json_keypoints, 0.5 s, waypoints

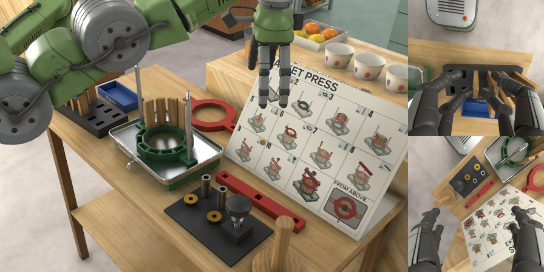R 570 -330 344, 0 0 -100, 64 77 0, 126, tips 18 -74 147, 18 74 147, -18 74 147, -18 -74 147. L 439 267 124, 0 0 -100, -9 100 0, 53, tips 18 34 147, 18 -34 147, -18 -11 148, -18 11 148. Base. Camera -6 -782 728, 55 60 -58, 74 -67 1
{"right": {"points": [569.6, -330.2, 464.1, 523.1, -385.8, 343.7, 616.5, -273.5, 344.4], "thumb": [18.4, -73.8, 146.7], "index": [18.4, 73.7, 146.7], "middle": [-18.4, 73.7, 146.7], "ring": [-18.4, -73.7, 146.7]}, "left": {"points": [439.0, 267.3, 244.2, 436.1, 303.1, 124.0, 442.7, 230.8, 124.3], "thumb": [18.5, 34.3, 146.7], "index": [18.4, -34.3, 146.6], "middle": [-18.4, -11.4, 148.1], "ring": [-18.4, 11.2, 148.1]}, "base": [0.0, 0.0, 0.000]}

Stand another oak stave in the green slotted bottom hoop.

{"right": {"points": [569.1, -330.5, 464.4, 522.6, -386.1, 344.1, 616.0, -273.8, 344.7], "middle": [-18.4, 73.6, 146.7]}, "left": {"points": [438.4, 254.8, 320.4, 438.8, 291.8, 200.5, 438.5, 218.7, 200.3], "index": [18.4, -34.9, 146.6], "middle": [-18.4, 6.3, 140.2], "ring": [-18.4, -6.5, 140.3]}, "base": [0.8, 0.6, 0.001]}
